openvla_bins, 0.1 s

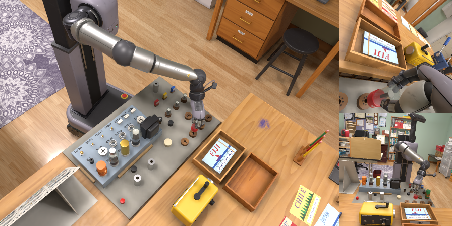R 119 37 1165, -11 55 83, 16 83 -53, 21, tips 13 21 104, 20 54 106, 5 55 105, -9 35 48. Base. Camera 1089, 11 -56 -82

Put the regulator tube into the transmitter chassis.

128 122 119 128 128 128 21 128 128 128 128 128 128 128 128 128 128 128 128 128 128 128
